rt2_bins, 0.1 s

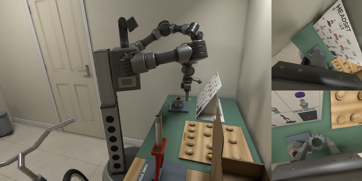R 473 -104 911, -1 -1 -100, -34 -94 1, 59. L 631 140 1124, 0 0 -100, 30 -95 0, 0. Base. Camera 79 -1183 1390, 2 94 -33, 100 -5 -8

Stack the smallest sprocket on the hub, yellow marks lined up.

0 125 146 125 127 128 124 144 128 128 128 128 128 128 255 128 128 128
